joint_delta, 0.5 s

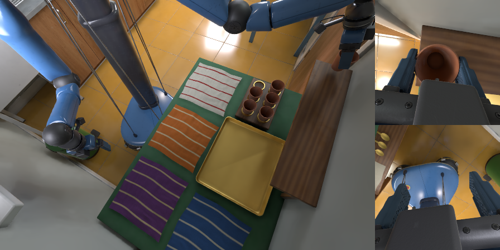R joints -7 2 113 0 -115 7, 428 -170 81, 0 0 -100, 0 -100 0, 94. L joints 61 54 64 7 -93 -15, 446 818 291, 30 29 -91, 69 -72 0, 60. Torso joints 681. Base. Camera 727 216 796, -38 3 -92, 27 96 -8

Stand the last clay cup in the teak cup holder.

L545342794578362394495 B500500500
